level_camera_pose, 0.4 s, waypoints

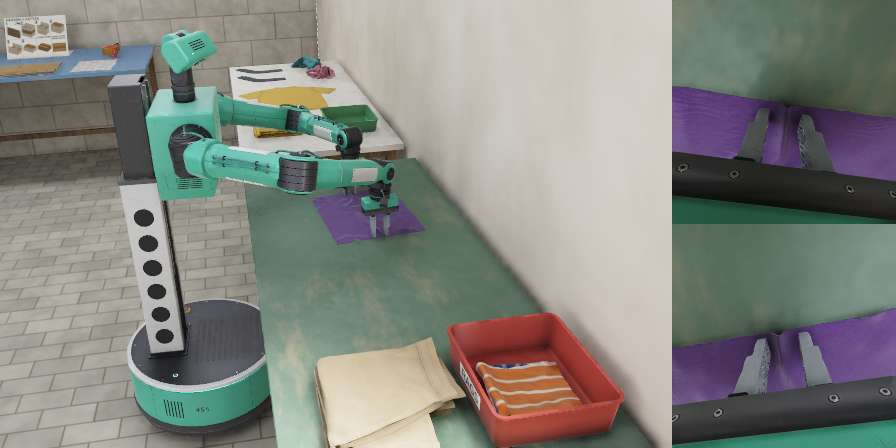R 114 955 1847, 0 100 -1, -97 0 -26, 30. L 28 955 2174, 0 100 1, 97 0 25, 30. Base. Camera 968, -1 45 89, 100 3 0
R528739712500600499403500474030 L507739794500600501597500525030 B500500500

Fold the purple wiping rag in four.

R528740712500600499403500474021 L507739794500600501597500525021
